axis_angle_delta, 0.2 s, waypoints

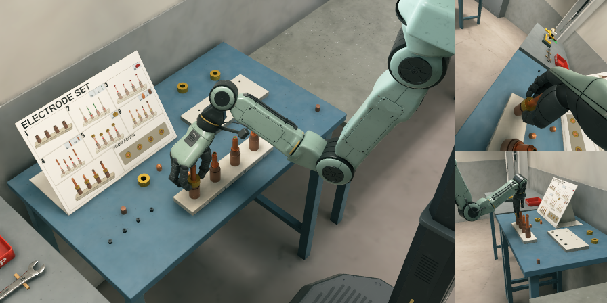R 519 242 92, 1 -1 -100, 21 98 -1, 34, tips 19 30 148, 31 82 150, 8 83 149, -14 48 80. Base. Camera -242 1038 1402, 42 -53 -74, -78 -63 0

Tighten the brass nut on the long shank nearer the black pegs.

position: 0.0 0.0 0.0; rotation: 0.06 0.05 1.00 7.9; gripper: 2.7; thumb: 0.0 0.4 0.0; index: 0.0 -0.4 0.0; middle: 0.0 -0.4 0.0; ring: 0.0 0.0 -0.1
base: 0.0 0.0 0.0
